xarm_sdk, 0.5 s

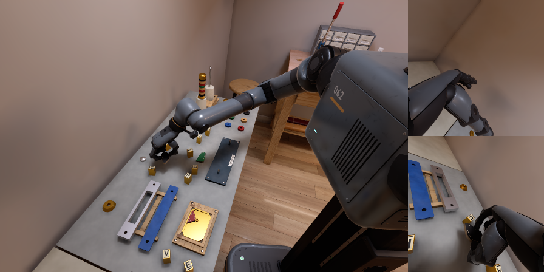R 555 -238 918, -1 -2 -100, 94 34 -2, 15, tips 17 24 108, 26 66 109, 6 44 69, -13 41 62. L 517 308 1289, 45 -88 -16, -86 -47 19, 96, tips 17 13 122, 29 -106 123, 6 -107 125, -18 -107 121. Base. Camera 406 326 1519, 0 -76 -65, -100 -4 5
right.set_servo_cartesian([554.6, -237.8, 917.9, -179.0, 0.8, 110.0])
right.set_gripper_position(130)
right.move_thumb(17.3, 24.0, 108.1)
right.move_index(25.7, 66.3, 109.4)
right.move_middle(5.6, 44.0, 69.1)
right.move_ring(-13.3, 41.1, 61.5)
left.set_servo_cartesian([517.3, 308.0, 1289.0, 130.1, -75.6, -12.4])
left.set_gripper_position(850)
left.move_thumb(16.9, 12.6, 122.0)
left.move_index(29.1, -106.0, 123.5)
left.move_middle(5.6, -106.9, 124.6)
left.move_ring(-18.0, -107.0, 121.0)
base.move(0.0, 0.0, 0.0)

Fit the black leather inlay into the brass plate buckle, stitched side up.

right.set_servo_cartesian([527.6, -204.4, 916.9, -179.0, -0.2, 149.6])
right.set_gripper_position(104)
right.move_thumb(17.9, 25.1, 107.0)
right.move_index(25.8, 63.5, 108.5)
right.move_middle(5.6, 44.0, 69.7)
right.move_ring(-13.2, 41.1, 61.7)
left.set_servo_cartesian([517.7, 308.2, 1288.8, 130.1, -75.6, -12.3])
